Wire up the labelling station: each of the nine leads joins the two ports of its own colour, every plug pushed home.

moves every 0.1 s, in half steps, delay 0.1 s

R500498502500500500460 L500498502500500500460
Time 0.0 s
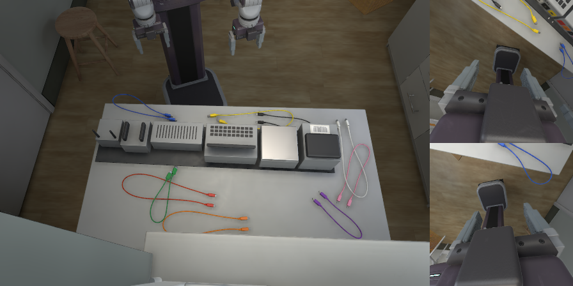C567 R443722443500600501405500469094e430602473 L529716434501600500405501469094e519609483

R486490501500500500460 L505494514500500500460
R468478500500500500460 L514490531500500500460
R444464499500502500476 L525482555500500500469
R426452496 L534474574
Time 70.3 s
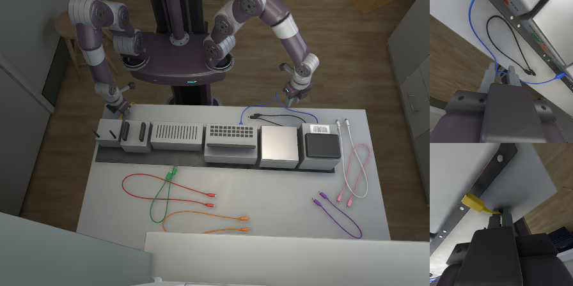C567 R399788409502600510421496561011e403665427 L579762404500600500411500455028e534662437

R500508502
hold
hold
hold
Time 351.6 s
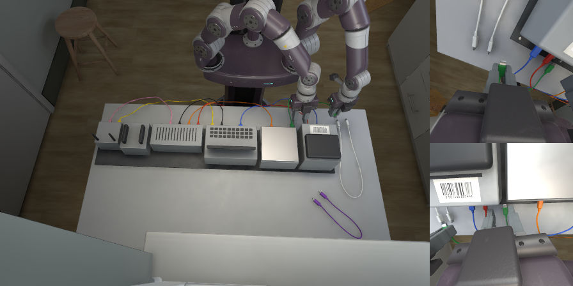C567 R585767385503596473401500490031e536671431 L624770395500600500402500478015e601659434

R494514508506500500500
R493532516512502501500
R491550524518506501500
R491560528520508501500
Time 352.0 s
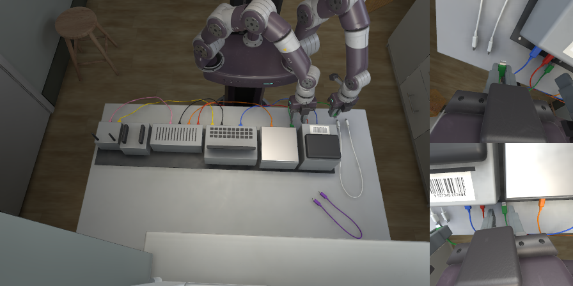C567 R584773387502598480400500492031e537674429 L623770395500600500402500478015e601659434

R491558522518506501500
R493548514512502501500
R496536508
R498530504
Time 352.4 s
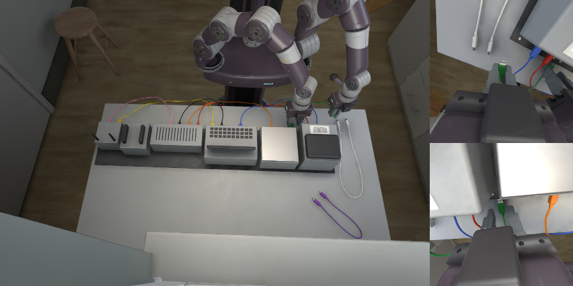C567 R583784391500599490400500494031e541679426 L623770395500600500402500478015e601659434

R498516502
R498506500500500498485
R498504500
R498508502
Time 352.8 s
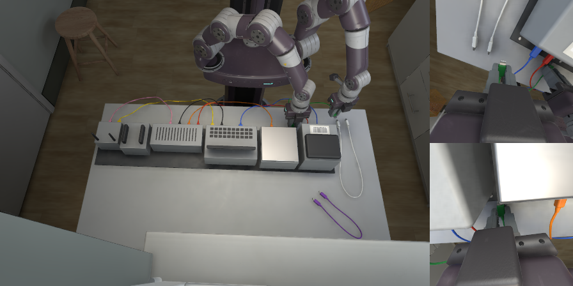C567 R583787391501599490400501494017e542681425 L623770395500600500402500478015e601659434

R498512502
R498512502
hold
R498508500500500500492
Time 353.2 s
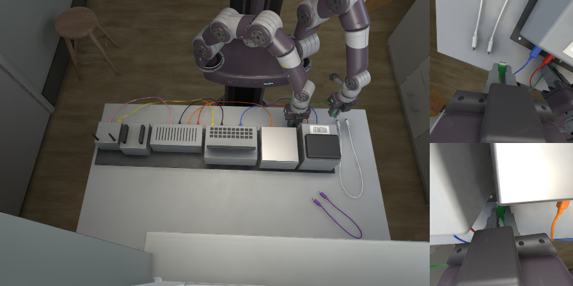C567 R583788391501599490400501494016e542681425 L623770395500600500402500478015e601659434

R498508500500500500492
R498508500500502500492
hold
hold
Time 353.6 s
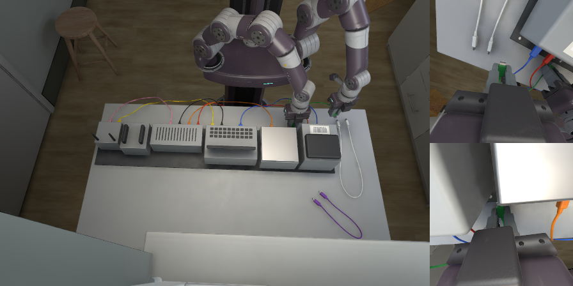C567 R583788391501599490400500495015e543681425 L623770396500600500402500478015e601659434

hold
R496488502
R492466502
R482436505500502500500
R469420512500504500500
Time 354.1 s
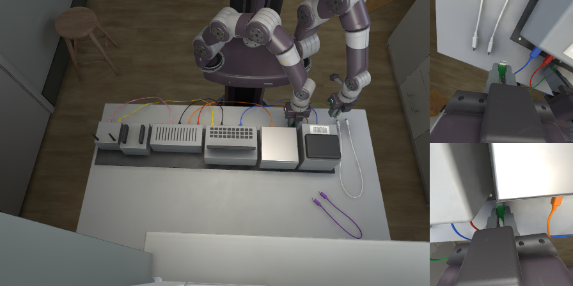C567 R582783391501599490400500495015e541679426 L624770395500600500402500478015e601659434

R449426512500504500500
R428444511500504502500
R410470508500506502500
R402492507500506502500 L496498500
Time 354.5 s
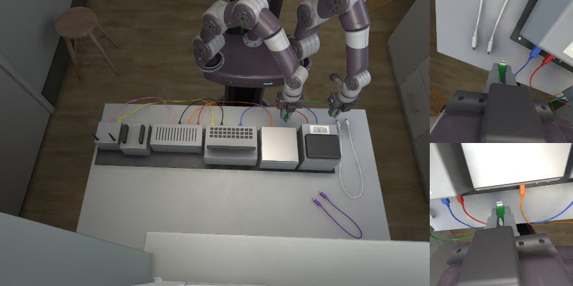C567 R568770393501599489400501499015e526666432 L623770395500600500402500478015e601659434

R400502505500506502500 L478498501500504500500
R400504505 L456498502500508500500
R404506505500504502500 L430498499500512500500
R410512502500506502500 L410498498500516500500
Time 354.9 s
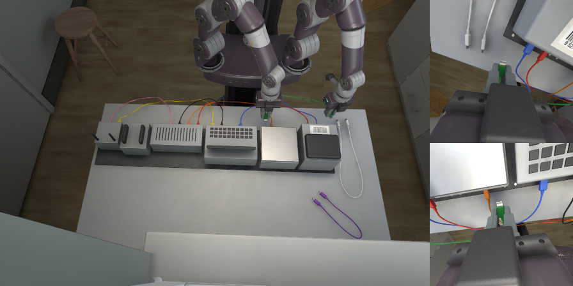C567 R547771394501599489400501502015e515662435 L615770395501600500401501483015e597658435

R434522495 L400500499498518500500
R457532488 L398500499500520502500
R479534483 L402500501500518504500
R493532484 L408498498500516504500
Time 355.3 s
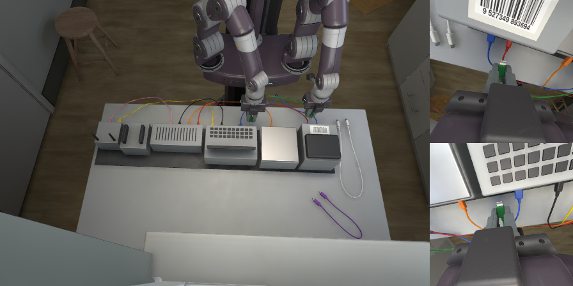C567 R537776392500599490400500504015e513662433 L596770395502600500400502495015e591657437

R498518492 L428498499500514504500
R500504498 L450498500500510502500
L472500503
L490500502500502502500
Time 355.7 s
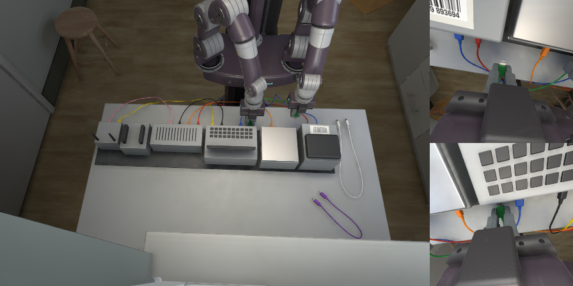C567 R537779391500599489400500504015e515665429 L582770395501600500400501504015e587657437

hold
L500498500
hold
hold
R498500494
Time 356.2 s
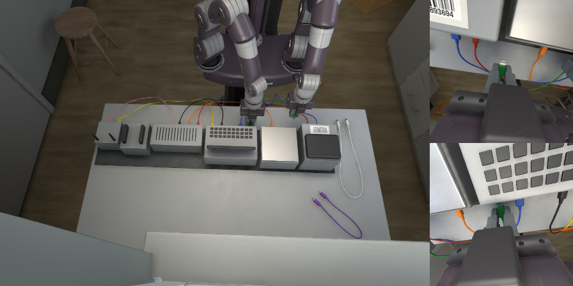C567 R537779391500599489400500504015e514665429 L582770395500600500400500504015e587657437

R497500486
R497500484
R497498484
R499498484
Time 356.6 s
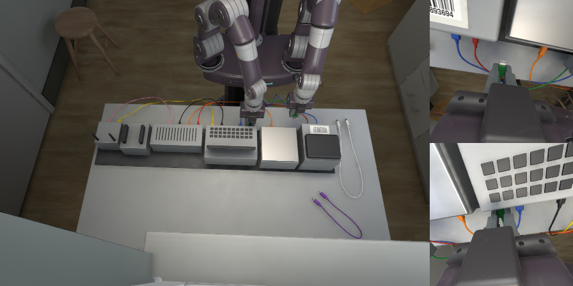C567 R537779388500599490400500504015e515665427 L582770395500600500400500504015e587657437

R499498482
R497498482
hold
hold
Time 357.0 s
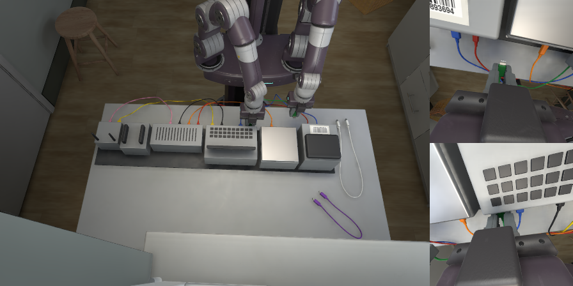C567 R537779387500600491400500504015e515666426 L582770395500600499400500504015e587657437

hold
R497498482
R497498478
hold
hold
